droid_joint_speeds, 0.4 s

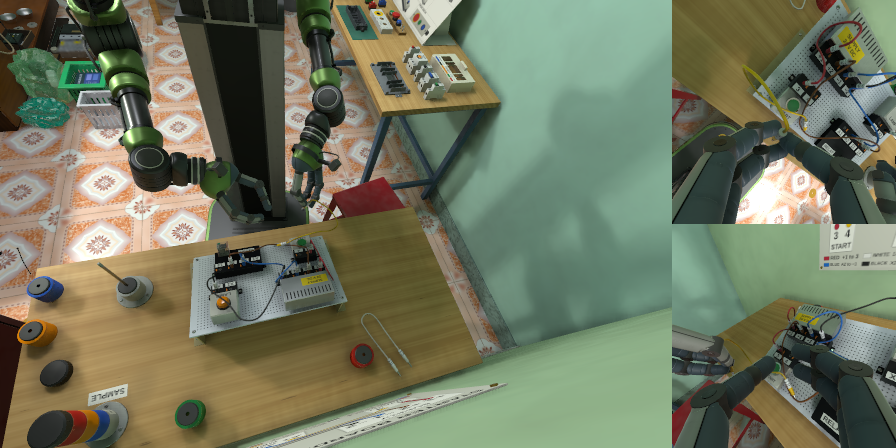R joints -19 -24 106 78 -77 14, 340 66 182, 50 78 -37, 81 -57 -9, 16, tips 0 -17 146, 12 16 147, -12 16 147. L joints 7 -51 125 72 -35 75, 286 170 142, 51 -4 -86, 62 -67 40, 0, tips 0 4 143, 12 -11 147, -12 -2 143. Torso joints 739. Base. Camera 733 119 801, -49 16 -86, 9 99 13

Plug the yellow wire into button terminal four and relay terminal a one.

[0.29, 0.07, 0.07, -0.10, -0.54, -0.14, 0.87, 0.000, 0.000, 0.000, 0.000, 0.000, 0.000, 0.000, 0.000, 0.000, -0.01, 0.72, 0.37, -0.82, -1.32, 1.10, 1.00, 0.000, 0.000, 0.000, 0.000, 0.000, 0.000, 0.000, 0.000, 0.000, 0.000, 0.000, 0.000, 0.000]
